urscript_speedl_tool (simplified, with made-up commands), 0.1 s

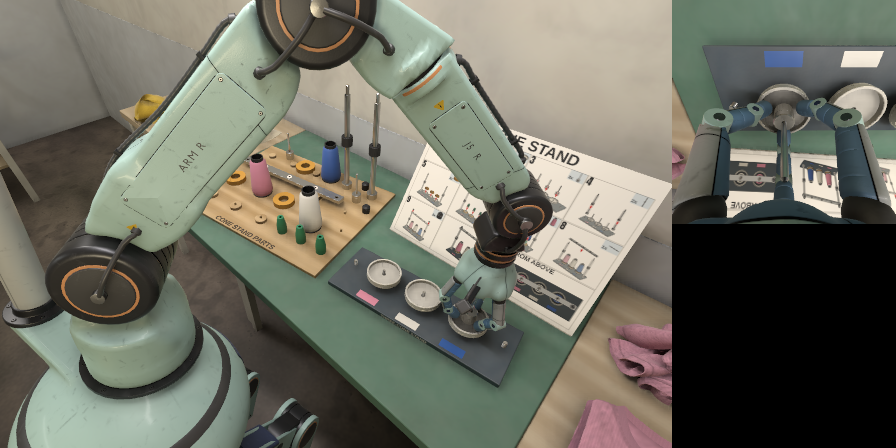R 232 564 395, -1 100 0, -37 -1 93, 33, tips 0 -24 146, 22 12 146, -21 12 146. Base. Camera 1397, -1 66 75, 100 1 0

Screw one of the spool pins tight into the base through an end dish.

speedl(in_tool([0.000, 0.000, 0.000, 0.01, -0.03, -1.95]), a=5)
rq_move(196)
set_thumb([0.000, 0.000, 0.000])
set_index([0.000, 0.000, 0.000])
set_middle([0.000, 0.000, 0.000])
set_base([0.000, 0.000, 0.00])
